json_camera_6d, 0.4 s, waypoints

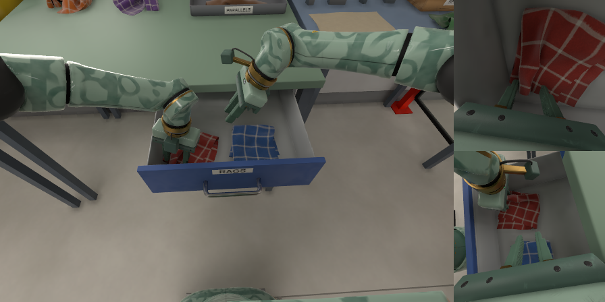R 9 -100 576, -49 51 71, -7 -83 55, 25. L -146 23 621, -18 65 74, 96 28 -1, 44. Base. Head -3 56. Camera 1269, 0 -56 -83
{"right": {"position": [0.009, -0.100, 0.576], "rotation": [-0.869, -0.223, -0.442, -0.068, -0.832, 0.551], "gripper": 0.025}, "left": {"position": [-0.146, 0.023, 0.621], "rotation": [0.211, -0.708, 0.674, 0.961, 0.276, -0.011], "gripper": 0.044}, "base": [0.000, 0.000, 0.000], "head": [-0.053, 0.979]}

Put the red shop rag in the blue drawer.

{"right": {"position": [0.009, -0.100, 0.576], "rotation": [-0.869, -0.223, -0.442, -0.068, -0.832, 0.551], "gripper": 0.025}, "left": {"position": [-0.129, 0.027, 0.618], "rotation": [0.212, -0.708, 0.674, 0.961, 0.277, -0.011], "gripper": 0.044}, "base": [0.000, 0.000, 0.000], "head": [-0.053, 0.978]}
